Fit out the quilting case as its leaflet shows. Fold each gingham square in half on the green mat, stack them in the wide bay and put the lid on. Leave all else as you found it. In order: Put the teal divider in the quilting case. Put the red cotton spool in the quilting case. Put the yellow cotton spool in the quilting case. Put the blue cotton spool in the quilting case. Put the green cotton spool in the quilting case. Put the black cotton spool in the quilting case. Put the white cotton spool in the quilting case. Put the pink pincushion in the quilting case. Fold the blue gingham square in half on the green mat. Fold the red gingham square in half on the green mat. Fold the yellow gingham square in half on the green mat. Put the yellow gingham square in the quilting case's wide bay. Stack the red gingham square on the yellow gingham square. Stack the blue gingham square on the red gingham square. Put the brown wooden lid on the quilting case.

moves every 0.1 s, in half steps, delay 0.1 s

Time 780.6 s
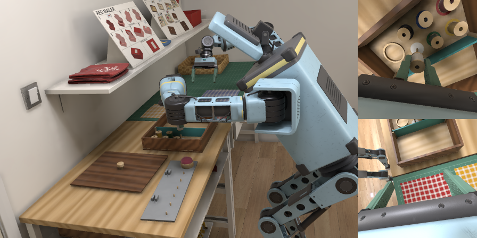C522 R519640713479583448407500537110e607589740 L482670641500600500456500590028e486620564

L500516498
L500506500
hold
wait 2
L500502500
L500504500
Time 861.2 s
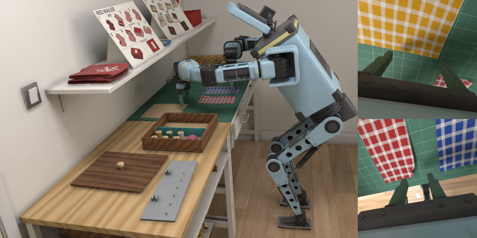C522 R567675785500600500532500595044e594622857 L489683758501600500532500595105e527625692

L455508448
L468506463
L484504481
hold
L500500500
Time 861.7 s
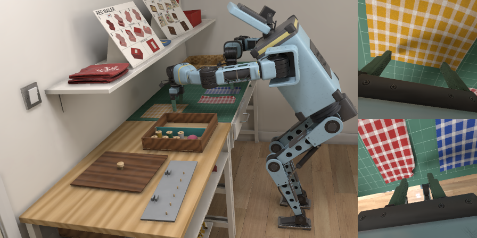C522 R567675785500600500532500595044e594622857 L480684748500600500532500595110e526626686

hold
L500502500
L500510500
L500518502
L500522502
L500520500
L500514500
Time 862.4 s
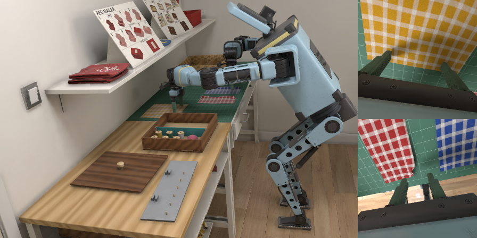C522 R567675785500600500532500595044e594622857 L480688748500600500532500595110e526628686

L500510500
L500508500
L500506500
L500506500
hold
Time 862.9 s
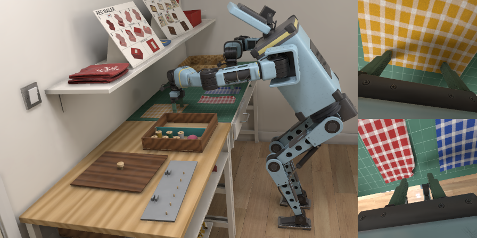C522 R567675785500600500532500595044e594622857 L480690748500600500532500595110e526629687

L506504497
L514504495
L521504490
L525504490
L527506489
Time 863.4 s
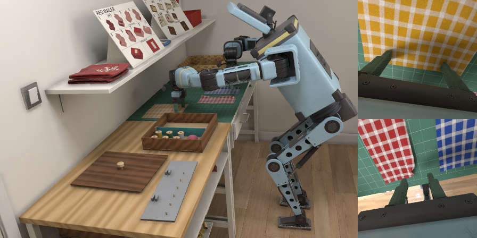C522 R567675785500600500532500595044e594622857 L483690747499600500533501594110e526629684

L529506489
L529506487
L529504487
L529506487
L527506489
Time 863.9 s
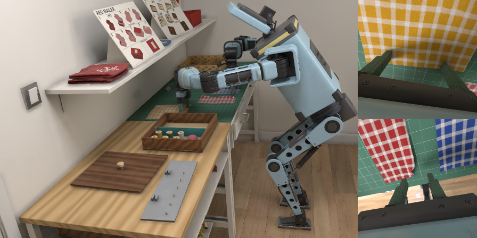C522 R567675785500600500532500595044e594622857 L490690744499600500533501594110e526629676

L523506492
L517506492
L512506495
hold
hold
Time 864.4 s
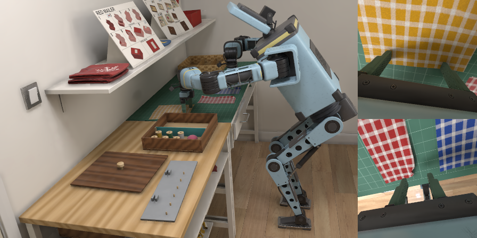C522 R567675785500600500532500595044e594622857 L493690743499600500533501594110e526629673

hold
L502496500
L500486500500498498500
L492486501500494498500
L486496501500490498500
L482500502500488500500
L484500501498488502500
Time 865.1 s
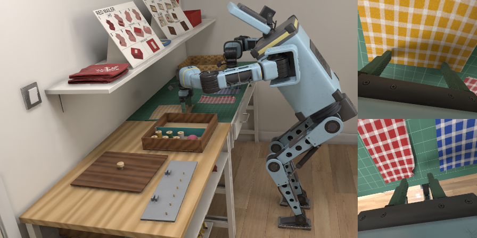C522 R567675785500600500532500595044e594622857 L492688743500600499529501596110e525629674

L490504499
L496512500
L500514500
L500514500
hold
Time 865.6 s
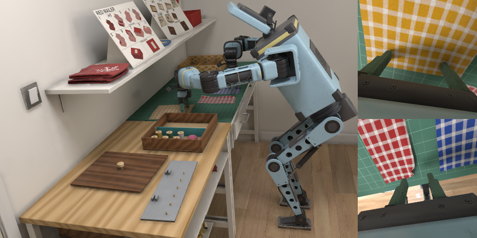C522 R567675785500600500532500595044e594622857 L490690743499600499524502597110e526629675

L502508500
L508508497
L514508495498502498500
L521508492
L527508489498504498500
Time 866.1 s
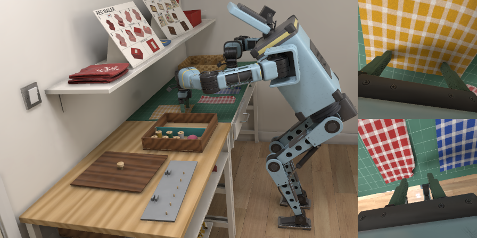C522 R567675785500600500532500595044e594622857 L490690742499600499524501597110e526629674

L529508487
L531508487498504498500
L529508487498504498500
L529508487498504498500
L529508487498504498500
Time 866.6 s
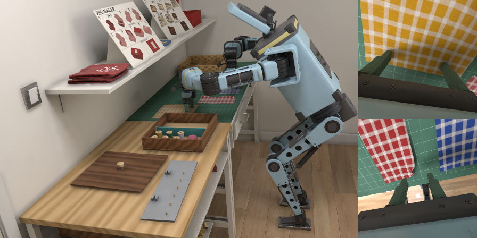C522 R567675785500600500532500595044e594622857 L497690740499600499527501596110e526630669

L529508487498504498500
L529508489498504498500
L529508487498504498500
L531508487498504498500
L529508487498504498500
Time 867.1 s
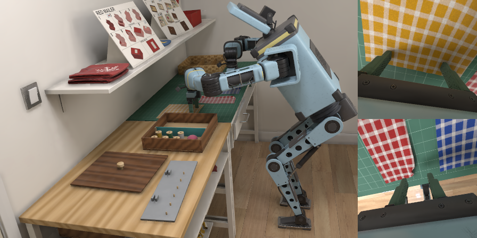C522 R567675785500600500532500595044e594622857 L503690738499600499529501596110e526630665

L525508490498504498500
L517508492
L512508495498502498500
hold
hold
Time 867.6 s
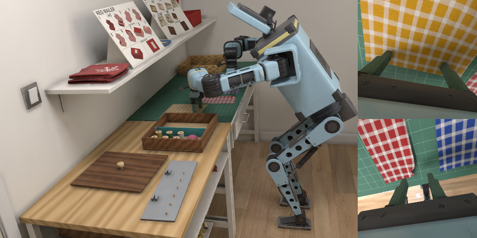C522 R567675785500600500532500595044e594622857 L508690736499600499531501595110e527630662

hold
L514508495
L521508492
L527508488
L531508487
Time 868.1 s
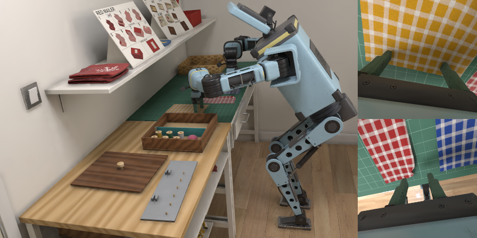C522 R567675785500600500532500595044e594622857 L510690736499600500531501595110e527630661

L533508487e501496488
L535508487
L535508485
L535508485
L535508485
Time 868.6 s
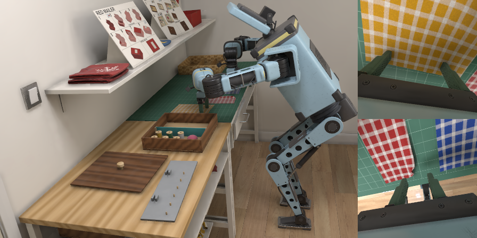C522 R567675785500600500532500595044e594622857 L518690733499600500531501595110e527630657

L535508487
L533508487
L533508485
L535508485
L535508485
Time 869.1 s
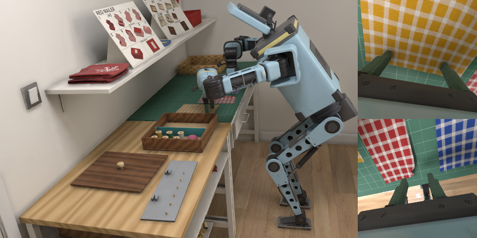C522 R567675785500600500532500595044e594622857 L525690730499600500532501595110e528630654

L535510485
L535510487
L535510487
L535510485
L537510485
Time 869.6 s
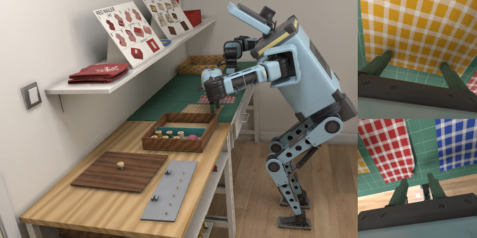C522 R567675785500600500532500595044e594622857 L533690728499600500532501595110e529631651

L537510485
L537510485
L535510485
L535510485
L535510485
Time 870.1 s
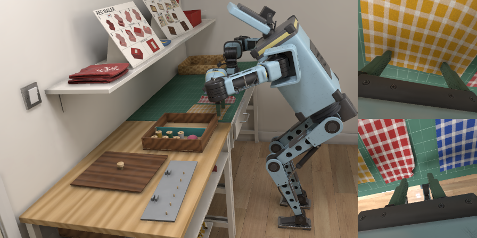C522 R567675785500600500532500595044e594622857 L541690725499600500531501595110e530632649

L531510485
L523510488
L515510493
hold
hold
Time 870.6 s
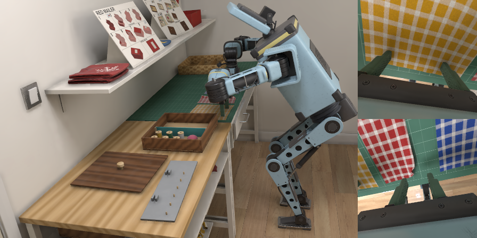C522 R567675785500600500532500595044e594622857 L545690723498600500531501595110e530632648

R492500479 L506490497500502496500
R484498457 L500474500500502496492e498482498
R481498447 L473474509e494474505
R481500449 L449484519500500500500e495486511
R481502449 L428490529500500500492e493494517
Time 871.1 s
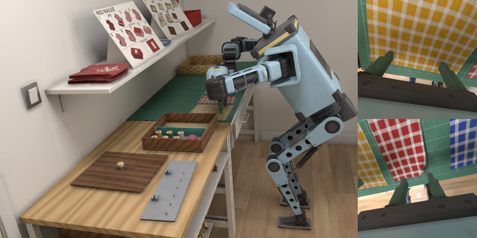C522 R564675776500600500532500595044e588622851 L542686724500600500532500595102e530629648

R481502445 L413490536e490492527
R476506432 L405488539500500500492e489492533
R470506418500500500503 L405488539e489492537
R470506410 L405488537500500502492e490490541
R470506410 L409488536e490490547
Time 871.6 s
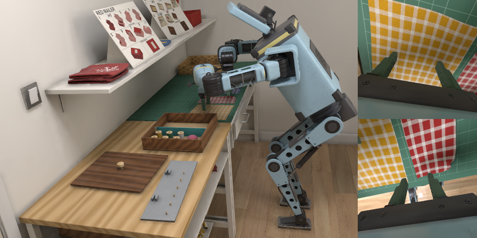C522 R557676758501600500532500595047e576623835 L518683734501600500532500595079e527627656

R470508412 L424490531500500502492e493492539
R470508412 L448494521
R470506410 L473502511500500502492
R470506414e482498415 L490508503
R476504430e490498433 L498512500500500502492
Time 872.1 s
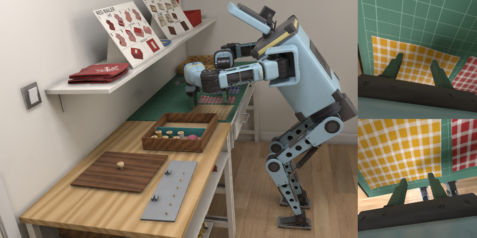C522 R549678733501600500532499595047e567624811 L503682739500600500532500595062e526625666

R484504451e496502452 L500514500
R492514475e498504474 L502514500500500500494
R497524492 L502512500
R498528500
R500526502
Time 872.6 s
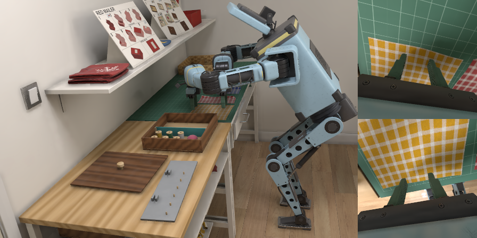C522 R546682724500600500532500595047e566625799 L503685739500600500532500595048e526627666

R500516502
R500506500
hold
hold
R502508500 L500508500
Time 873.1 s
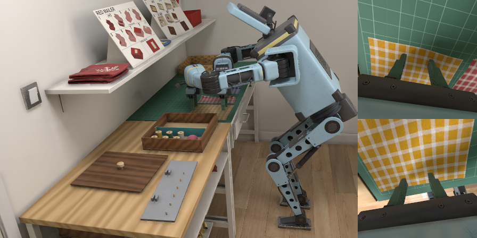C522 R546685725500600500532500595047e566627799 L503685739500600500532500595048e526627666

R504516500 L502516500
R504522500 L504520500
R502520502 L504518500
R502516502 L502516500
R500510500 L500512500
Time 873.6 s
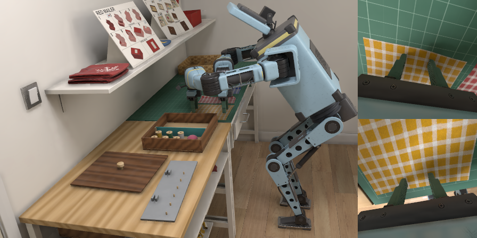C522 R546689725500600500532500595047e566629799 L504689739500600500532500595048e526629666

R500508500 L500510500
R500508500 L500508500
R500508500 L500508500
hold
R500508500498500500496 L500508500502500500495
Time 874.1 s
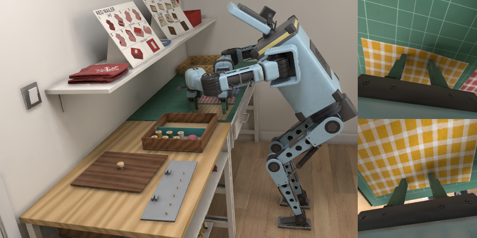C522 R546690725500600501532499595047e566630799 L504690739500600499532501595048e526630666

hold
hold
L502508502500500498500
R500508498498500500494 L502508502500500498494
hold
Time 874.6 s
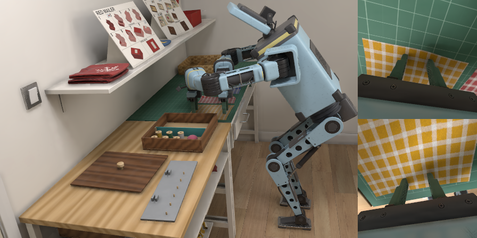C522 R546690725500600501532499595039e566630799 L504690739500600499532501595038e526630666

hold
L500508500
R500508496498500500495 L500508500502500500495
hold
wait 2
R500506496498500500494 L500508500500500498495
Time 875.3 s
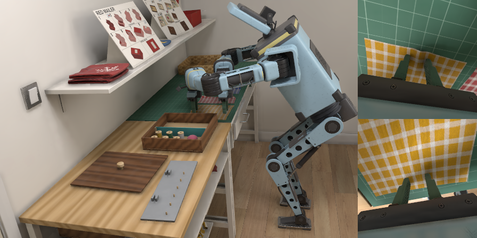C522 R547690725500600501532499595034e566630799 L504690739499600500532500595033e526630665

hold
hold
hold
R500506498498500500495 L500506500502500500494
hold
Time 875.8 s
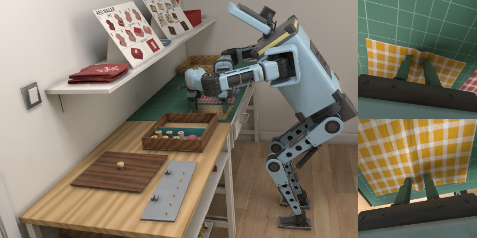C522 R547690725500600501532499595024e566630799 L504690739500600499532501595024e526630666

hold
hold
R500506498498500500495 L500506502500500500496
hold
hold
hold
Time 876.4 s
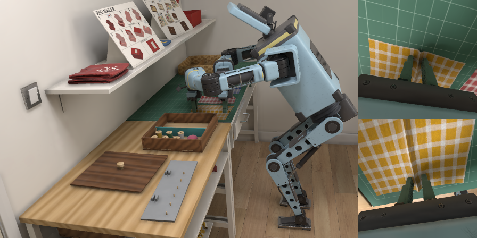C522 R547690725500600500532500595020e566630799 L504690739499600499532501595019e526630666

R498506498500500500494 L500506502502500498494
hold
hold
R500506498498500500500
R500506498498500500496 L500506500500500500496
hold
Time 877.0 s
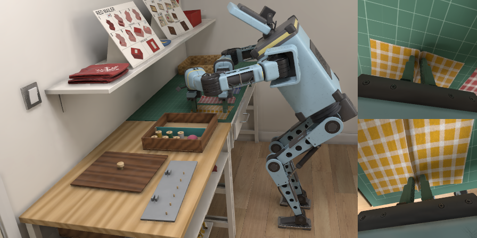C522 R547690725500600501532499595014e566630799 L504690739500600500532500595014e526630666

L502506502502500500497
hold
R498504498498500500497
hold
R500504498500500500500
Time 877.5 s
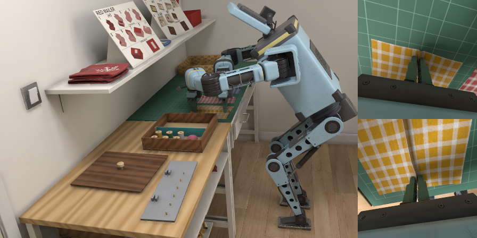C522 R546690725500600500532500595005e566630799 L504690739500600500532500595005e526630665

L500506500
R500504500500500500497 L500504500500500500497
hold
R500504500
hold
